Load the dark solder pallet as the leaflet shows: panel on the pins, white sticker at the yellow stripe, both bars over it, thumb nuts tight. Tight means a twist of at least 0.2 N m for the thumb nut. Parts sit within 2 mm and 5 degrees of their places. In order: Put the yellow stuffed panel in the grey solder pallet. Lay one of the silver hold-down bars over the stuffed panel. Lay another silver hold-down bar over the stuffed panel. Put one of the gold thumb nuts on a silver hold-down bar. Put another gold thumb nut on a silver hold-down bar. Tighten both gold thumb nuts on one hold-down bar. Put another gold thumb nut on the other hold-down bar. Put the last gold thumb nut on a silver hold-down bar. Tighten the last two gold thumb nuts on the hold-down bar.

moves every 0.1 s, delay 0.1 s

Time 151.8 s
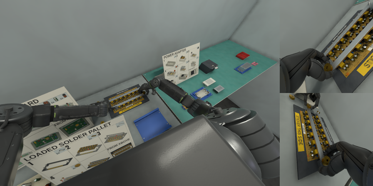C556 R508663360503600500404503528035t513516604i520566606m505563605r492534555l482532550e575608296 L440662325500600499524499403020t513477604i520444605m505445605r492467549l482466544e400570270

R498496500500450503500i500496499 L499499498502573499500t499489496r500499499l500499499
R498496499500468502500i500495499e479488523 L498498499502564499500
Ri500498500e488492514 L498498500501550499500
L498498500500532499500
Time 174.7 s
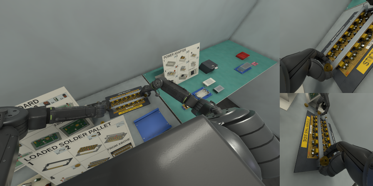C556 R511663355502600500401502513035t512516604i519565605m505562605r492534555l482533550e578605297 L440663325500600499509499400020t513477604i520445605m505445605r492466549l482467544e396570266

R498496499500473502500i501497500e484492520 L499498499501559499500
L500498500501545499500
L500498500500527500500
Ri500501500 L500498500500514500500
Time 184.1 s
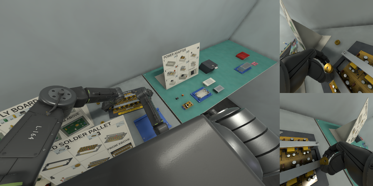C556 R512662351499600500554500584020t511523604i519555605m505556604r492536547l482535542e535625262 L440662326500600500598500520034t513484605i520437605m506438605r492467555l482468550e429569286

hold
hold
hold
R499499499501501499500t502506499i500497499m500498499 L499499499t500494500i499506500m500506500
Rt500499500i500500501m500499500 L498498499500501500500i499511500
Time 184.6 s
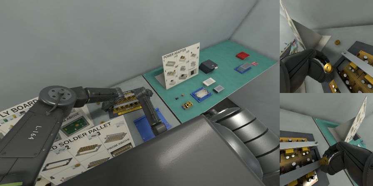C556 R512662351500600500556500583020t511523604i519555605m505556605r492536547l482535542e532625262 L440662326499600500598501519033t513484605i520438605m506438605r492467555l482468550e429569286

Ri500501500m500501500 Lt500494500i500506500m500506500
R499499499500497500500t500498500i500502500m500502500 Lt500495500i500506500m500506500
R500499499500479500500t500498500m500502500e529504502 Lt500495499i500502499m499502499
R500499498500458500500t500497500i500503500m500503500e555505502 L500499499500504500500t501490497i499504498m499502498r500499498l500499498
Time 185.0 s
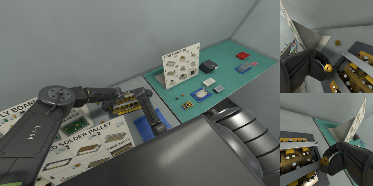C556 R512662351500600500556500583024t511521604i520557606m505558605r492536547l482535542e532625262 L440662326499600500598501519022t513480605i520446606m506445606r492467555l482468550e429569286

R501499498500441500500t501496500i500505500m500504500r500500502l500499503e586500512 L500499499500522500500t501487496i499504498m500503498r500500497l501500498e489497498
R501500497500432500500r500499503l500499502e596491521 L501499499500542500500t501486496l501500498
R501500496499428501500r500498506l501498505 L500499498500560500500i499505499m500504499r500500498l501500498e464492489
R501500496499427501500l500499502 L500499497500568499500r500500498e451500480
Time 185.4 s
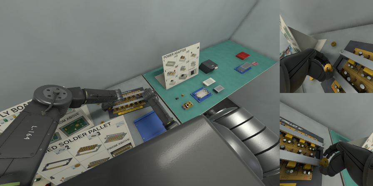C556 R512662351501600501500499600032t512517604i520562606m505562605r492535549l482534544e551626265 L440662326499600500600501494020t513478604i520446605m505445605r492467553l483467548e426568285

R501499497499427501500r500500503l501498503 L500499497500572499500r500500498l500500498e440510469
R502498498499427501500r500500502l501499502 L500498497500573499500i499506498r500500498l500500498e438512462
R503498499499428501500r500500502 L500498497501573499500e439513456
R504497500499428502500l500500501e525459557 L500498497501573500500t498488497i500507498r500500498l500500498e446510456
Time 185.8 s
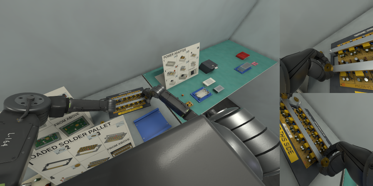C556 R511663350502600500437501578033t512517604i520562606m505562605r492534554l482532548e576616278 L440662326500600499576499435020t514478604i519445605m505445605r492467550l482467546e411569278

R505497502499429502500l500500501e503469552 L499498497502573500500e454504459
R503496502499430503500 L499498497502574499500
R501496500500441503500l500500501 L498498497502574499500m500505498r499499499l500499499
R499496499500455503500i501497499 L498498498501572499500
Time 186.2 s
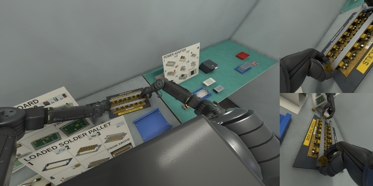C556 R513663351502600500400502504034t512517604i519565606m505562605r492534555l482532549e582605294 L440662326499600499499499400020t513478604i520446605m505445605r492467549l482467544e396570266

R498497499500473502500i501497499 L498498498501560499500
L499497499500545499500
L500497499500527499500r500499499l500499499
Ri500501500
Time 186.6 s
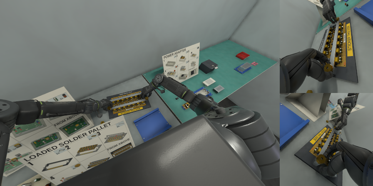C556 R512662350499600500404499473033t512517604i520562605m505562605r492534555l482532550e576603301 L440662326500600500441500419020t512478604i520446605m505445605r491466548l482466544e396562269

hold
hold
hold
hold
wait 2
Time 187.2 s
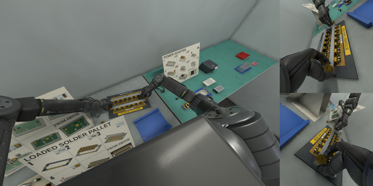C556 R512662351499600500404499473033t512517604i520563605m505562605r492534555l482532550e576603301 L440662326500600500435500424020t512478604i521446605m505445605r492465547l482465543e398560270

L500497499
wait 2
R502500492 L501498499500501500500t501491498i499504499m500504499r500499500
R504500487t500502500i500498500m500498500 L501499499t500497500i500501500m500501500
R504500487t500507500i500493500m500492500 Lt500501500i500499500m500499500r500501500
R502500491500501500500t500506501i500494501m500494501 L500499499500497500500t500501500i500499500r500501500
Rt501504500i500499500m500499500l500501500 L500500499500479500500t500501500i500498500m500498500
